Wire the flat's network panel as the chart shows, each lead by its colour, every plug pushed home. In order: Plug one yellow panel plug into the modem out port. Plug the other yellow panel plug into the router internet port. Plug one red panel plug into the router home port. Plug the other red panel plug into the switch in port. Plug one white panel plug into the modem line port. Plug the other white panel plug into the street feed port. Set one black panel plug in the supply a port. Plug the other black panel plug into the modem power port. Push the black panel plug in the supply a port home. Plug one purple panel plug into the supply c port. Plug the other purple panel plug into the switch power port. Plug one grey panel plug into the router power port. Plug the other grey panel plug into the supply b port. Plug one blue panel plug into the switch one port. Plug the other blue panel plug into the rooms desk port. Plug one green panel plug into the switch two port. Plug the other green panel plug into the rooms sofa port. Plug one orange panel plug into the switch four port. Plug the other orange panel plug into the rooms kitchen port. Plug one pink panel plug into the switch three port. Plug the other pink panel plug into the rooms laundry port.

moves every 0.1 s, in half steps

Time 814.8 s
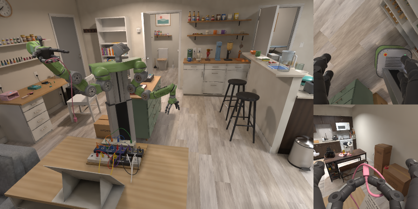C525 R352536491574514435434500425126t518417642i518582643m482510645r482492643e335587572 L526708658500600500419500441126t518574647i518426647m482426647r482574647e463673682

B442459499
B445460500
B447462500
B450464500
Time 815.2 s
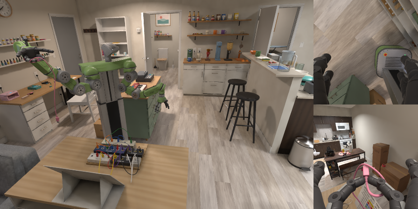C525 R325536500574514435434500425126t518417642i518582643m482510645r482492643e308587581 L500708666500600500419500442126t518574647i518426647m482426647r482574647e436673691

B453467500
B457469500
B460471500
R504498502 B464474500
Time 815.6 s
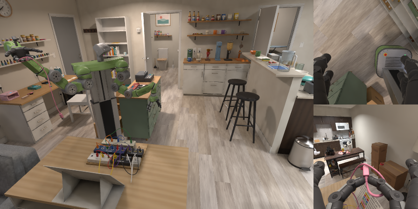C525 R304536507574514435434500425126t518417642i518582643m482510645r482492643e286587588 L479708673500600500419500441126t518574647i518426647m482426647r482574647e415673698

B469478500
B473481500
B478484500
B482487500
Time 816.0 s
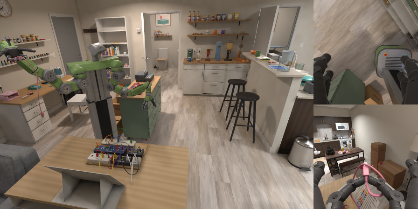C525 R292536511574514435434500425126t518417642i518582643m482510645r482492643e273587593 L467708677500600500419500442126t518574647i518426647m482426647r482574647e401673702

B487491500
B492494500
hold
hold
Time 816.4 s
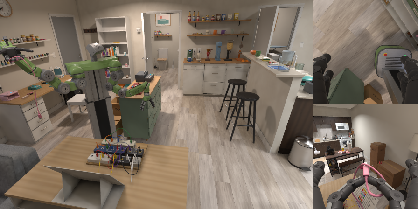C525 R288536512574514435434500425126t518417642i518582643m482510645r482492643e268587594 L463708678500600500419500442126t518574647i518426647m482426647r482574647e397673704

hold
hold
hold
hold
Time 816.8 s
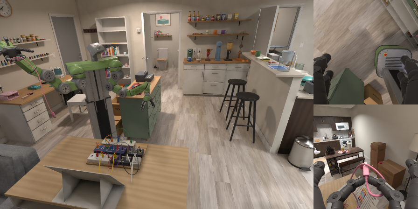C525 R289536511574514435434500425126t518417642i518582643m482510645r482492643e269587594 L464708678500600500419500442126t518574647i518426647m482426647r482574647e397673704

hold
hold
hold
R505498504
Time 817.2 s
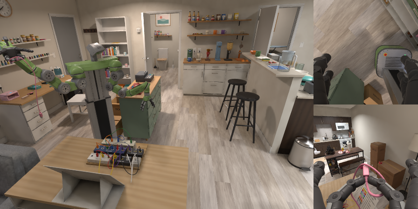C525 R289536512574514435434500425126t518417642i518582643m482510645r482492643e269587594 L464708678500600500419500442126t518574647i518426647m482426647r482574647e397673704

hold
hold
hold
hold
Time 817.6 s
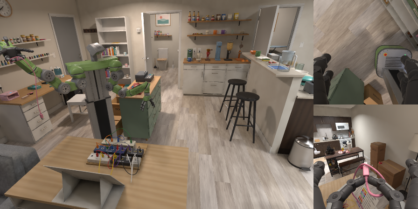C525 R289536512574514435434500425126t518417642i518582643m482510645r482492643e269587594 L464708678500600500419500442126t518574647i518426647m482426647r482574647e397673704

hold
hold
hold
hold
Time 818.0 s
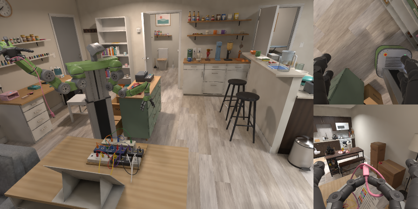C525 R289536512574514435434500425126t518417642i518582643m482510645r482492643e269587594 L464708678500600500419500442126t518574647i518426647m482426647r482574647e397673704

hold
hold
hold
hold
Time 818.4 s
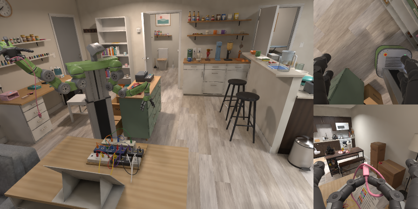C525 R289536512574514435434500425126t518417642i518582643m482510645r482492643e269587594 L464708678500600500419500442126t518574647i518426647m482426647r482574647e397673704

hold
hold
hold
hold
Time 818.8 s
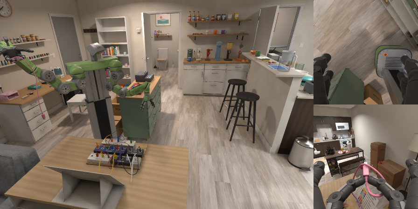C525 R289536512574514435434500425126t518417642i518582643m482510645r482492643e269587594 L464708678500600500419500442126t518574647i518426647m482426647r482574647e397673704

hold
hold
hold
hold
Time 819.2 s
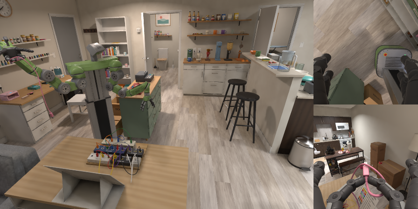C525 R289536512574514435434500425126t518417642i518582643m482510645r482492643e269587594 L464708678500600500419500442126t518574647i518426647m482426647r482574647e397673704

hold
hold
hold
hold
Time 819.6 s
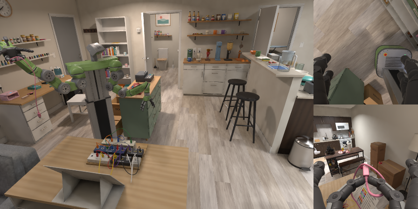C525 R289536512574514435434500425126t518417642i518582643m482510645r482492643e269587594 L464708678500600500419500442126t518574647i518426647m482426647r482574647e397673704

hold
hold
hold
hold
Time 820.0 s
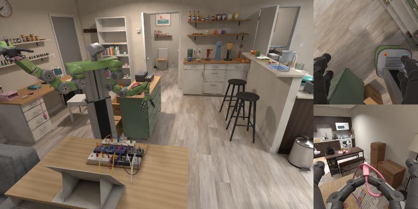C525 R289536512574514435434500425126t518417642i518582643m482510645r482492643e269587594 L464708678500600500419500442126t518574647i518426647m482426647r482574647e397673704

hold
hold
hold
hold
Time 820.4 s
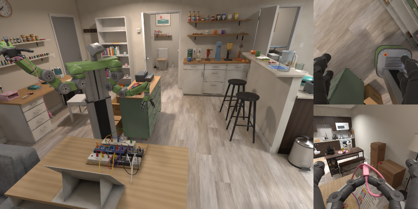C525 R289536512574514435434500425126t518417642i518582643m482510645r482492643e269587594 L464708678500600500419500442126t518574647i518426647m482426647r482574647e397673704

hold
hold
hold
hold
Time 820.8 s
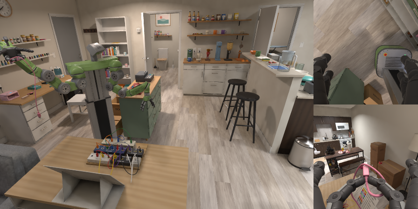C525 R289536512574514435434500425126t518417642i518582643m482510645r482492643e269587594 L464708678500600500419500442126t518574647i518426647m482426647r482574647e397673704

hold
hold
hold
hold
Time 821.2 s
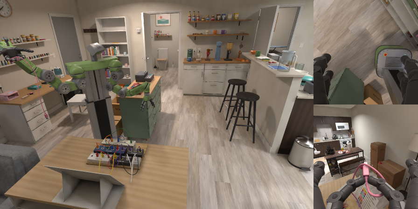C525 R289536512574514435434500425126t518417642i518582643m482510645r482492643e269587594 L464708678500600500419500442126t518574647i518426647m482426647r482574647e397673704

hold
hold
hold
hold
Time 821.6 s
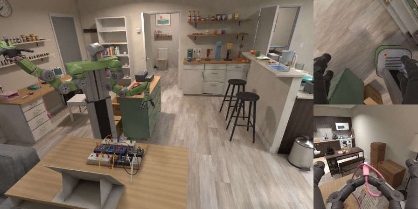C525 R289536512574514435434500425126t518417642i518582643m482510645r482492643e269587594 L464708678500600500419500442126t518574647i518426647m482426647r482574647e397673704

hold
hold
hold
hold
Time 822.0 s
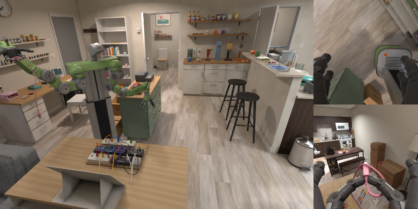C525 R289536512574514435434500425126t518417642i518582643m482510645r482492643e269587594 L464708678500600500419500442126t518574647i518426647m482426647r482574647e397673704

hold
hold
hold
hold
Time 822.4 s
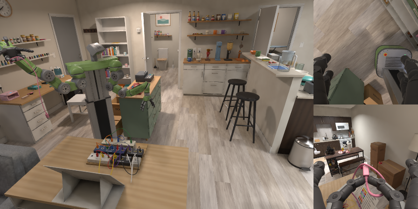C525 R289536512574514435434500425126t518417642i518582643m482510645r482492643e269587594 L464708678500600500419500442126t518574647i518426647m482426647r482574647e397673704

hold
hold
hold
hold
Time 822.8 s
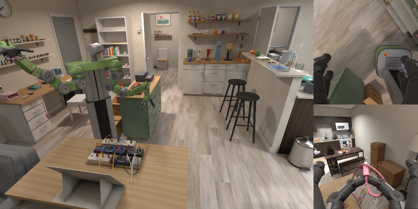C525 R289536512574514435434500425126t518417642i518582643m482510645r482492643e269587594 L464708678500600500419500442126t518574647i518426647m482426647r482574647e397673704

hold
hold
hold
hold
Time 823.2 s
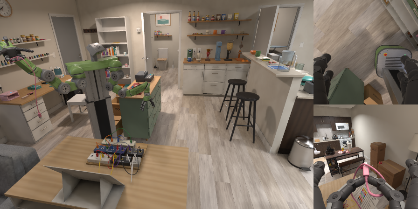C525 R289536512574514435434500425126t518417642i518582643m482510645r482492643e269587594 L464708678500600500419500442126t518574647i518426647m482426647r482574647e397673704

hold
hold
hold
hold
